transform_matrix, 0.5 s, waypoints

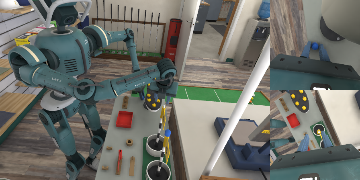R 575 42 356, -7 35 -93, 98 21 0, 42. L 305 436 10, 27 4 -96, 13 -99 -1, 29. Base. Camera 750 -584 836, -37 74 -56, 87 49 6
right matrix: -0.195 0.978 -0.072 0.575 0.913 0.208 0.351 0.042 0.358 0.002 -0.934 0.356; gripper: 0.042
left matrix: 0.953 0.134 0.273 0.305 0.127 -0.991 0.042 0.436 0.276 -0.006 -0.961 0.010; gripper: 0.029
base: 0.000 0.000 0.000

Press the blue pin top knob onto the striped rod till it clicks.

right matrix: -0.190 0.979 -0.080 0.511 0.910 0.206 0.360 -0.055 0.369 -0.005 -0.929 0.366
left matrix: 0.951 0.134 0.280 0.306 0.126 -0.991 0.047 0.436 0.284 -0.009 -0.959 0.010; gripper: 0.001
